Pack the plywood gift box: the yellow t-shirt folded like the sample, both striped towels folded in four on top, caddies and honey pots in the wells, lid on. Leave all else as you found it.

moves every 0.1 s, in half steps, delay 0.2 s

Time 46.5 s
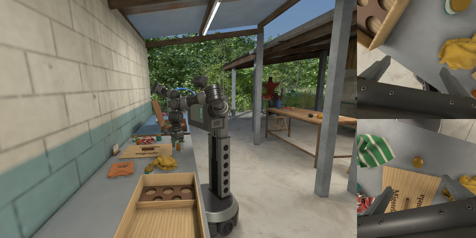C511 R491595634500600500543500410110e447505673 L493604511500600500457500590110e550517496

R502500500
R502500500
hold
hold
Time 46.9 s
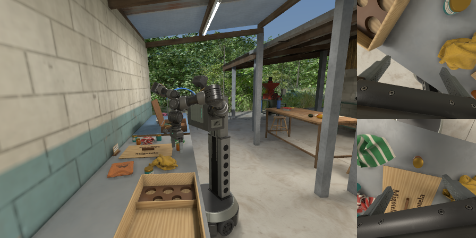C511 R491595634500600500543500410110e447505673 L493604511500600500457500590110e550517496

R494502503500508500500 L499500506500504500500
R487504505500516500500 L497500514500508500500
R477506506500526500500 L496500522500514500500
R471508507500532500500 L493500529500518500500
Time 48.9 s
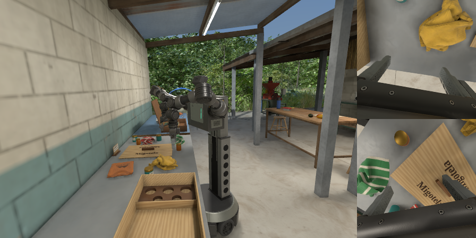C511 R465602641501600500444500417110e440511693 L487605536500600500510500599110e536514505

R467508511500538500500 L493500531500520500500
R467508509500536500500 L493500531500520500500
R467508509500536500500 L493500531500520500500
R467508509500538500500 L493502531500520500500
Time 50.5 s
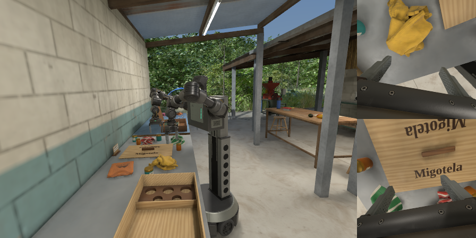C511 R441610645500600500400500503100e438518702 L484607564500600500561500579105e519512520

R483518492500536500500 L509512557500522500500
R483518492500538500497 L509514557500522500497
R483518490500538500500 L509514557500522500500
R483518490500538502496 L508514559500522500500
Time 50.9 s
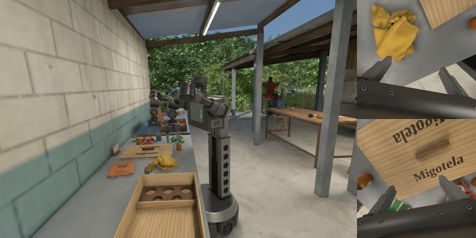C511 R438614644500600500404500528093e436522701 L486610575500600500572500570102e513512528

R483518492500536502500e497508486 L508514559502522500500
R483516492500536500496e497510488 L509514557502524500497
R483516492500536500500 L509514557500524500500
R483516490500538500497 L509512557500522500500
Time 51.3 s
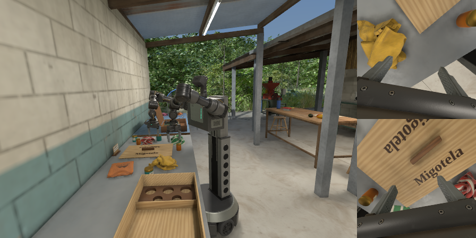C511 R434617642500600500414500551085e435524698 L487613587500600500582500558099e506514536

R483518492500538500500 L508514559500522500500
R481518492500538500496 L509514557500522500497e475504552
R483518492500536502500 L509514557500522500500e475506554
R483518490500538502497 L509514557500522500500e477506554
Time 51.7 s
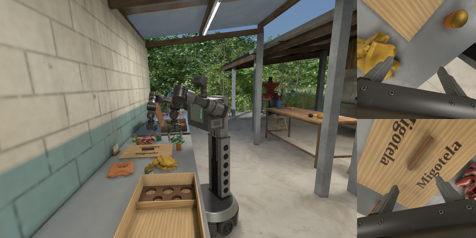C511 R431620641500600500430500571078e434528697 L489615598500600500589500545096e501515546

R483516490500538500500 L509514557500522500500e479508554
R483516490500538500496 L509514557500524500497
R483518492500536500500 L509512557500522500500
R483518492500536502497 L509514557500522500500
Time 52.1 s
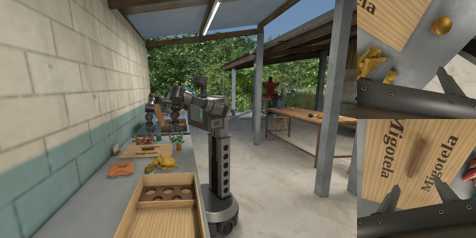C511 R428624639500600500450500587071e433531695 L490618609500600500595500531093e497516557

R483518492500536500500 L509514557500522500500
R483518492500538500496 L509514557502524500497
R483516490500538500500 L509514557502524500500
R483516490500536500500 L507514555500522500500
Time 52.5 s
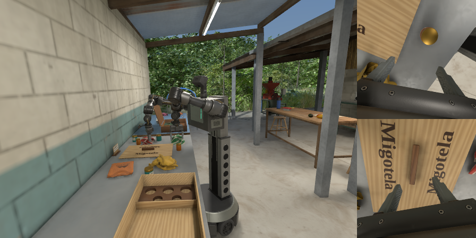C511 R424627637500600500473500596064e432535693 L492621620500600500599500516090e494519568

R485514491500532502500 L507512549500518500500
R488512495500526502496 L506508543500516500500
R492510497500520500500 L505506531500512500500
R494506497500514500500 L504504520500508500500
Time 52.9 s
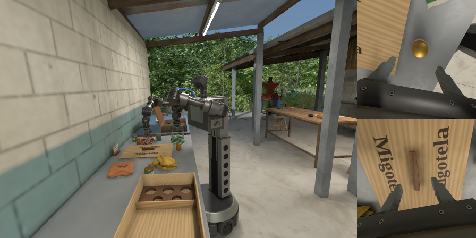C511 R421630636500600500495500600060e432538691 L493623630500600500600500503090e492521577

R496502498500508500500 L503502510
hold
L500500500
hold
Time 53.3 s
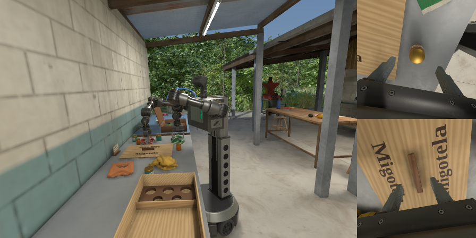C511 R420631635500600500501500600060e432539690 L494624633500600500600500499090e492522580

R500500500
R500506500500500500497 L500506500500500500496
R500514500500500500497 L500518500e497508508
R500528500 L500534500500502500493
R500540500500500500497e499518490 L500550500
R500550498500500500492 L500560500502500500497
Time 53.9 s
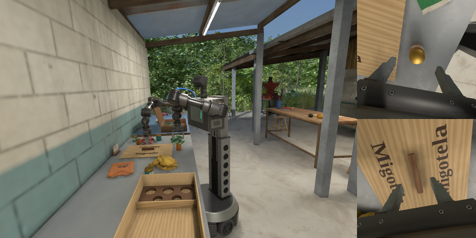C511 R420633635500600500501500600057e432541690 L494626632500600500600500499083e491524581

R498550498 L498564500e482568498
R500546498500500502496 L500558500e481576490
R500542500 L500550500e485578491
R500534500 L500540500500502502497e489566487
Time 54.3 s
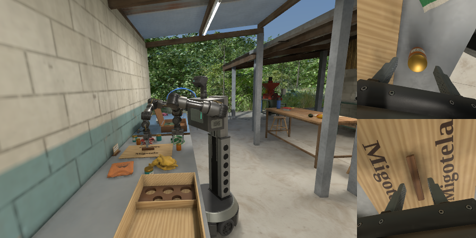C511 R420642635500600500501500600045e431546688 L493637633500600500600500499080e488536581

R500524500 L500528500e493550489
R502512500 L502516500e497534494
R502506500 L502508500e498512498
Le500502502
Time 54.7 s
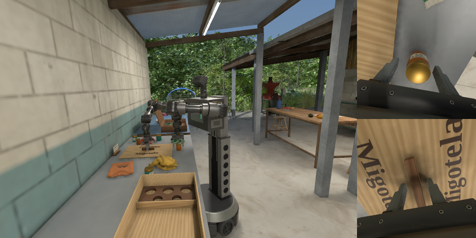C511 R420648635500600500501500600045e431549687 L493644633500600501600500498077e487546579

hold
hold
R500498500500500500460 L500498500500500500463
R500498500500500500460
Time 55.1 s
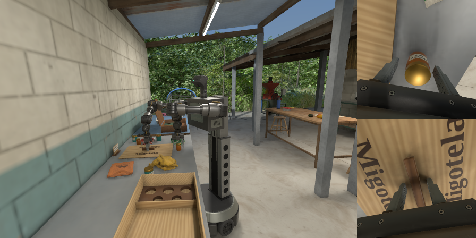C511 R420649635499600500501500600045e431549687 L494645633499600500600501498077e486547580

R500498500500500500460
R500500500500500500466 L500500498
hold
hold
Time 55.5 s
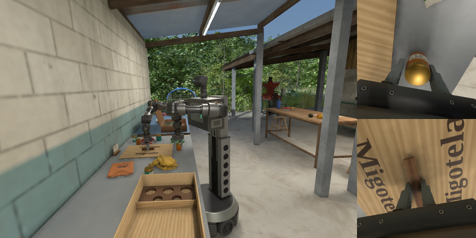C511 R420649635499600500501500600018e431549687 L494645633499600500600501498047e486546580

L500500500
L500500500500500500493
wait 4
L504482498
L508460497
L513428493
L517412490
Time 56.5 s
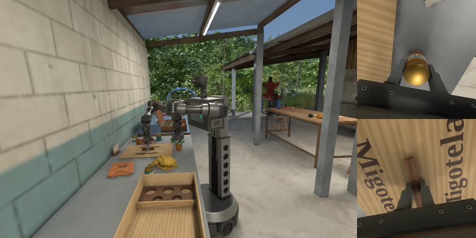C511 R420649635500600500501500600018e431549687 L494643632499600500600501498047e487544579

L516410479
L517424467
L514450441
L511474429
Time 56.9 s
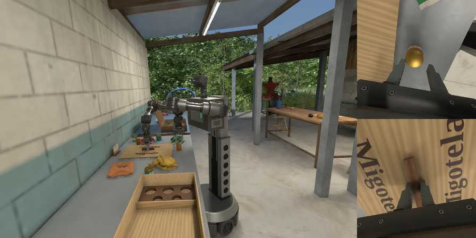C511 R420649635500600500501500600018e431549687 L497627630499600501600501498040e489532573

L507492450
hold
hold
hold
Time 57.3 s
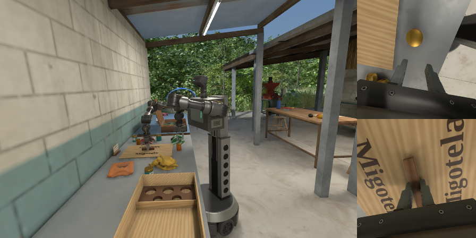C511 R420649635499600500501500600018e431549687 L499622619499600501600501498040e491529564

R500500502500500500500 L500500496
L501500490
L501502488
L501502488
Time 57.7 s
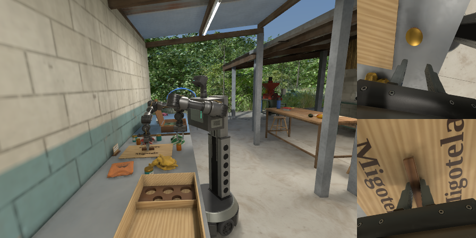C511 R420649635499600500501500600018e431549687 L499622619499600500600501498040e491529563

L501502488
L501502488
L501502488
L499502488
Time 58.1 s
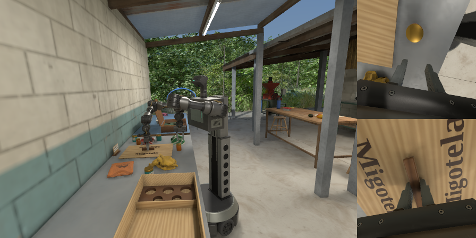C511 R420649635499600500501500600018e431549687 L499622617499600501600501498040e491529562

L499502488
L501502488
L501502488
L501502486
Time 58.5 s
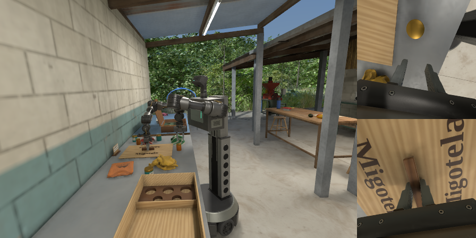C511 R420649635499600500501500600018e431549687 L499623614499600501600501498040e491530559

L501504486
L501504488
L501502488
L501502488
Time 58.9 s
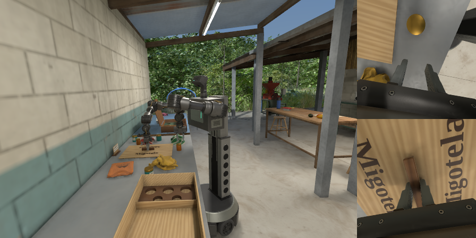C511 R420649635499600500501500600018e431549687 L499623612499600501600501498040e492530557

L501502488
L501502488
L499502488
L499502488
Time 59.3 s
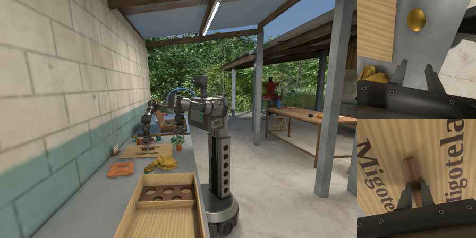C511 R420649635499600500501500600018e431549688 L499624609499600501600501498040e492531554

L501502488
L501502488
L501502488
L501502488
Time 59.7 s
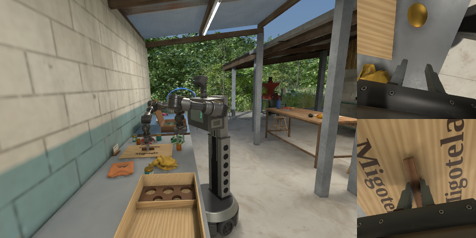C511 R420649635499600500501500600018e431549688 L499624607499600501600501498040e493531551

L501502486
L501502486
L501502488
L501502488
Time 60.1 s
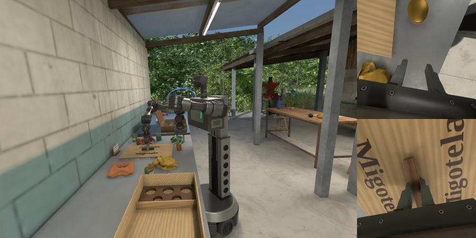C511 R420649635499600500501500600018e431549688 L499625604499600501600501498040e494531549

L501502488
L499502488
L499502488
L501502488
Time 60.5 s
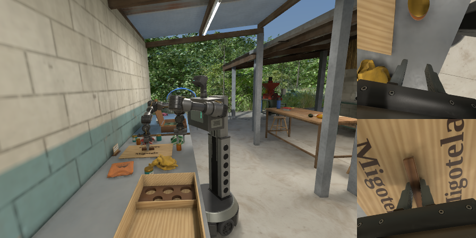C511 R420649635499600500501500600018e431549688 L500625602499600501600501498040e494532546

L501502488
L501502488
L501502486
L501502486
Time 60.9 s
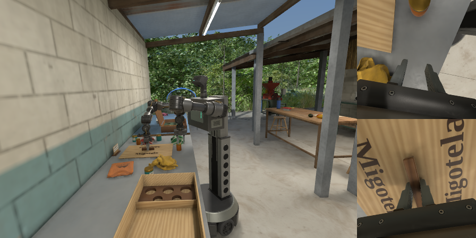C511 R420649635499600500501500600018e431549688 L500626600499600501600501498040e495532544

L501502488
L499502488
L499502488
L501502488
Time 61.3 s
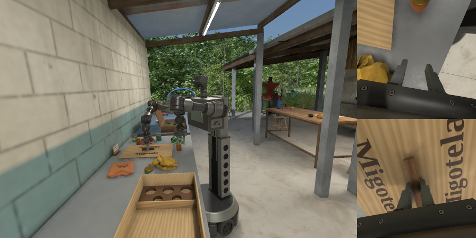C511 R420649635499600500501500600018e431549688 L500626597499600501600501498040e496533541

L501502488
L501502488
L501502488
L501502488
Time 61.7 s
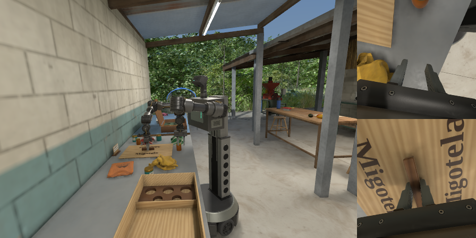C511 R420649635499600500501500600018e431549688 L500627595499600501600501498040e497533539

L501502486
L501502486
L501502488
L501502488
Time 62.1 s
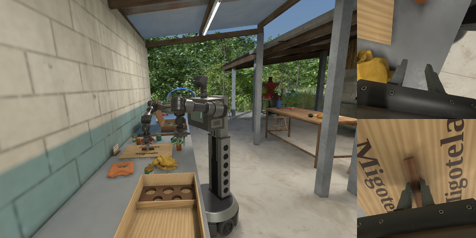C511 R420649635499600500501500600018e431549688 L500627592499600501600501498040e498534536

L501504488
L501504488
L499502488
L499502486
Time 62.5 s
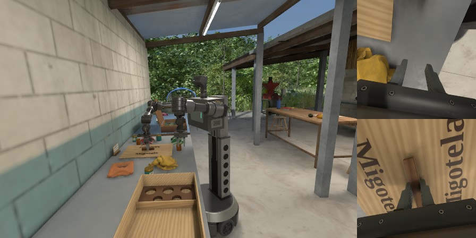C511 R420649635499600500501500600018e431549688 L500628590499600501600501498040e499534534

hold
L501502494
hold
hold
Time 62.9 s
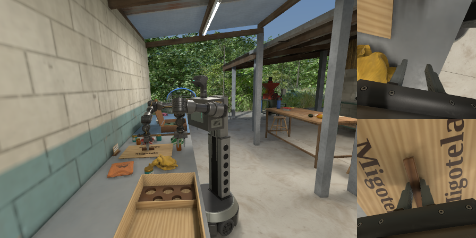C511 R420649635499600500501500600018e431549688 L500628588499600501600501498040e500535532

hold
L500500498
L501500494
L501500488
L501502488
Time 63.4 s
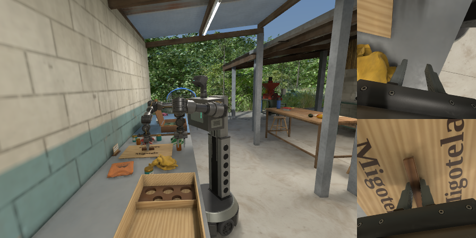C511 R420649635499600500501500600018e431549688 L500628587499600500600501498040e501535531

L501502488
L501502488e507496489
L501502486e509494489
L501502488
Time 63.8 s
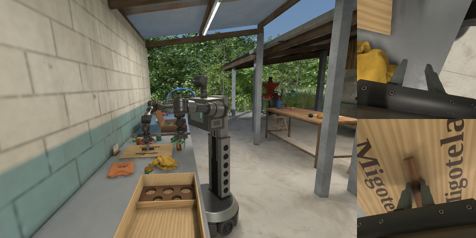C511 R420649635499600500501500600018e431549688 L500629585499600501600501498040e502535529

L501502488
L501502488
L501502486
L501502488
